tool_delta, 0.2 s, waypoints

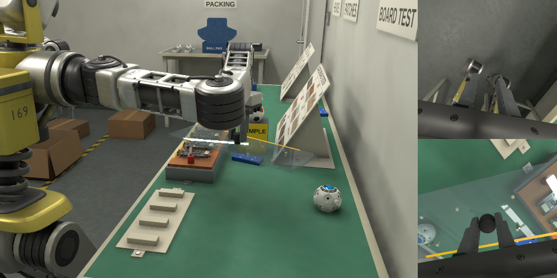R 76 334 968, 0 100 -1, -77 0 64, 25. L -470 352 1229, 0 100 0, 100 0 -1, 30. Base. Camera 1291, 0 33 94, 100 0 0

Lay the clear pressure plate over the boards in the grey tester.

R499527493500500470494 L500500500500500500500 B500500500
